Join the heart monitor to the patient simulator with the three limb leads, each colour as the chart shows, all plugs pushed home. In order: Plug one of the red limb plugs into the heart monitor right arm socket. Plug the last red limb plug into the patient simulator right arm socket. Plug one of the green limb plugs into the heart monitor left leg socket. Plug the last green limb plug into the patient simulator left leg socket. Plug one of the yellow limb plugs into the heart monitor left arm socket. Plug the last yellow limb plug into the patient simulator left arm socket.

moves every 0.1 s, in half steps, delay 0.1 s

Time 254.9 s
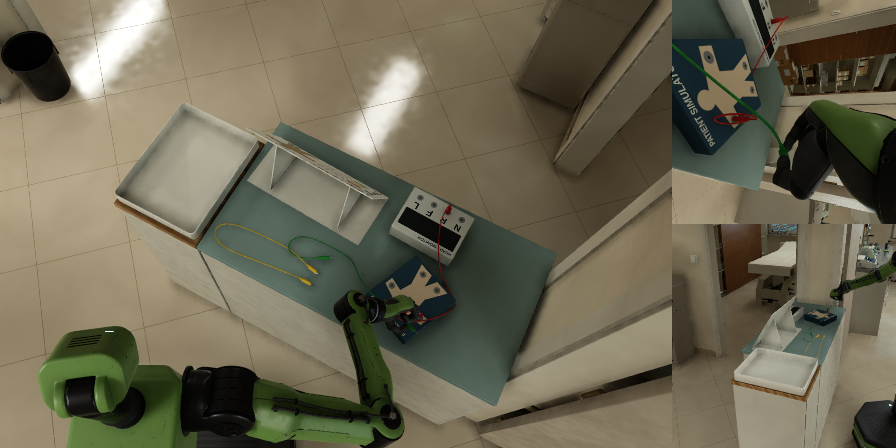C567 R564880338552570451570498572001t518534606i518557608m507544565r490543558e535827273

R519490548532508503500
R531488574549512504500
R536490583559516507500i501495497
R537492587564516511500t501505498i501494497m500500499
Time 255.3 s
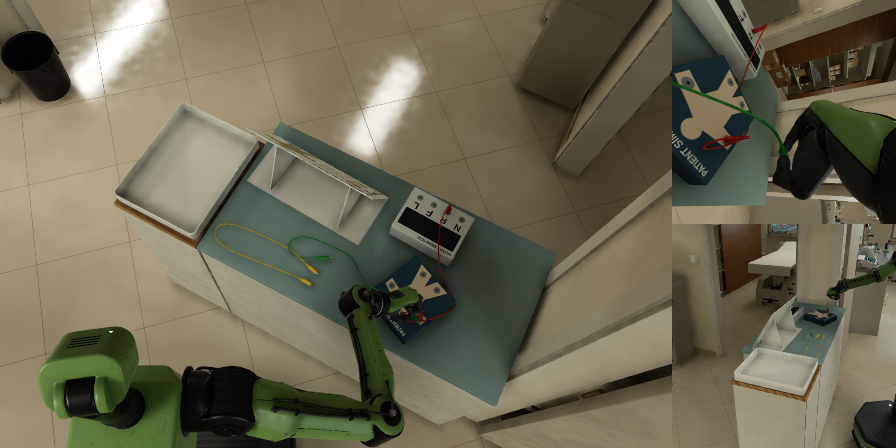C567 R567879345549577460573489568001t518534606i518557608m507544565r490543558e535827276

R536498583565516515500m500501498r500500499
R534508577565516520500t500507497i501493496
R533518572563516522500t501508497i502492496
R528532563563516527500t501508496i502492495m500500499r500501499
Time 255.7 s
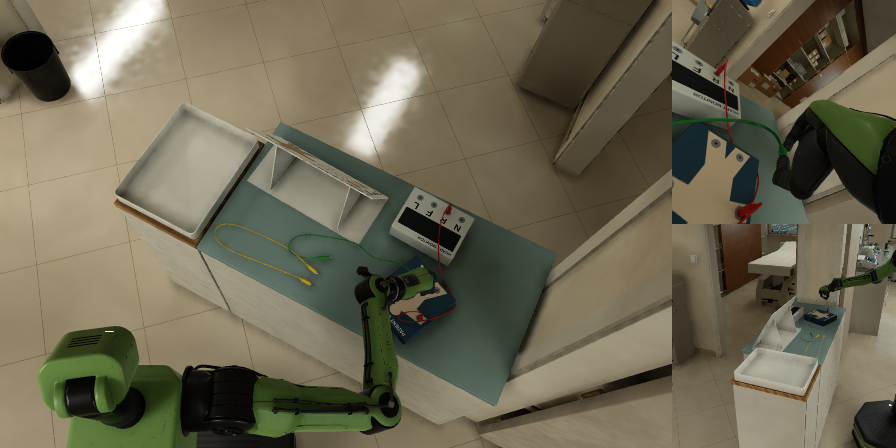C567 R575879365537593497583469546002t518534607i518557608m507545564r490543557e534829281

R525542555561518529500
R521552548559518534500
R517556543557518535500
R515560533556518537500
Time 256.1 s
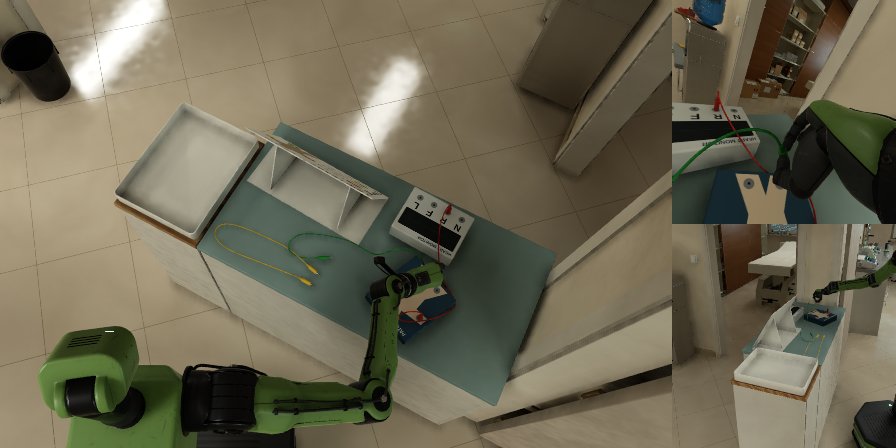C567 R579886377522593529592471525001t518534606i519557608m507545563r490543556e530835286

R512560526553518536500
R509552514544516533500
R504540507531512524500
R503520501517506514500
